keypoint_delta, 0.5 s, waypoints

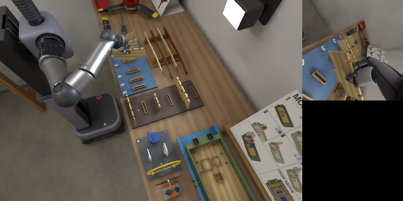R -157 690 664, 38 92 -2, -17 9 98, 1, tips 14 34 104, 18 49 103, 4 47 102, -10 55 102. Base. Camera 843, -3 88 47, 100 4 0

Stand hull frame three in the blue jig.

R481548550499502525494501514t500511496i500496498m499496498 B500500500
